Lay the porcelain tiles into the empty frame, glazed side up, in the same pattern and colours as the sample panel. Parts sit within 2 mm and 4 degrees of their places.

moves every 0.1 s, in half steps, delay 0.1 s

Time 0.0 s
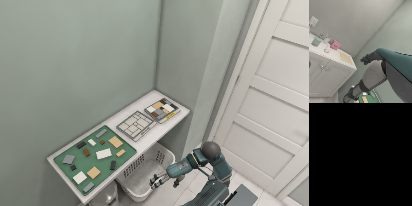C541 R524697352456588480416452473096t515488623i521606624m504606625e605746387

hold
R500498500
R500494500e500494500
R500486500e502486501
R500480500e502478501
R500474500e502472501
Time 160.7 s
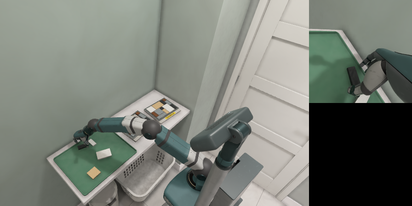C541 R402768453501600501406501533044t515507624i515588626m507543574e509688418

R499498494521470497500
R501500496521470497500
R501500496521470497500
R501502496523472498500
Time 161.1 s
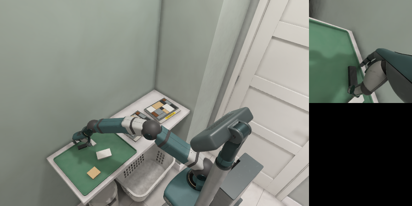C541 R402768453502599516401500512044t515507624i515588626m507543574e509687417

R504500495521472499500
R503500497523472501500
R503500497524472502500
R501502496524474502500
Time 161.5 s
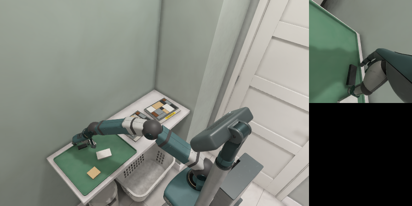C541 R403768453497595533400500492044t515507624i515588626m507543574e510685416

R504502495525474505500
R504502495526476506500
R504502495526476509500
R504502495525478508500
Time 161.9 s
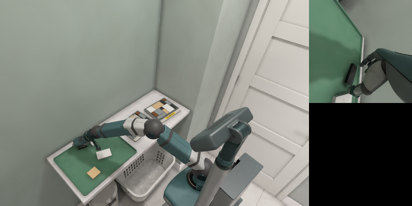C541 R403768453487587548404500473044t515507624i515588626m507543574e512682414

R504502498516486506500
hold
R502500501500500500500
R499500502
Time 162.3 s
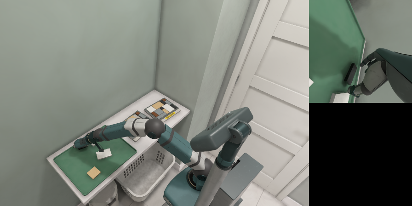C541 R403768453479581555406500465044t515507624i515588626m507543574e513680413

hold
R500502500500498500500
R500508497510492503500
R499516494518488507500
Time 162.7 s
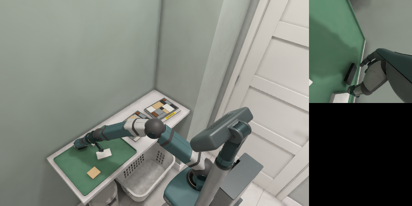C541 R403768453479580556406500465044t515507624i515588626m507543574e513680413

R498522496513490506500
R498522499
R500514500
hold
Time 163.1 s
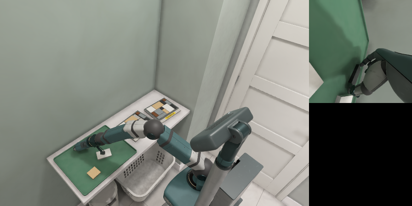C541 R402772452473575560409500459044t515507624i515588626m507543574e512681413

hold
hold
Rt500507501i500495500
Rt500511501i500489500
hold
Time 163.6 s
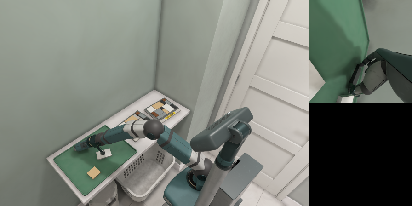C541 R402772452473575560409500459040t514509624i515585626m507543574e512681413

Rt501502500i500499500m500500499
Rt501503500i501499500m500500497
Rt501504499i501497499
Rm500500497
Ri500496500m500500497
R500500500498502499500t501505500i500495500m500500497
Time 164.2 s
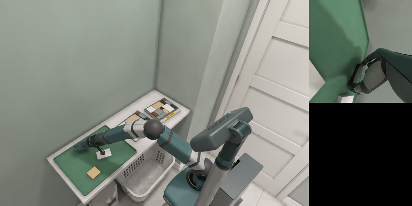C541 R402772452473575560409500459035t515513624i515582625m507543571e512681413

R499498502488508495500m500500497
R497498503478516492500m500501498
R497498503472522490500
R497498503472524490500
